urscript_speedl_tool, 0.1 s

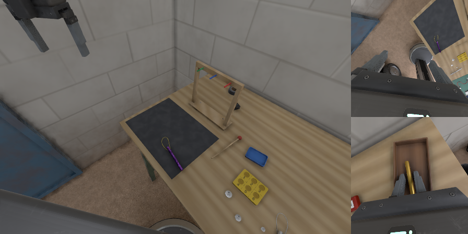R 983 579 -90, 53 81 25, 43 0 -90, 24. L -286 171 381, 0 100 0, 98 0 -20, 110. Camera 598, 0 75 66, 100 0 0

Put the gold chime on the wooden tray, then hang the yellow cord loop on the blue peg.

speedl(in_tool([0.041, 0.001, -0.056, 0.00, 0.00, 0.00]), a=5) # right
rq_move(200) # right
speedl(in_tool([-0.024, -0.010, 0.090, -0.22, 0.22, 0.18]), a=5) # left
rq_move(93) # left
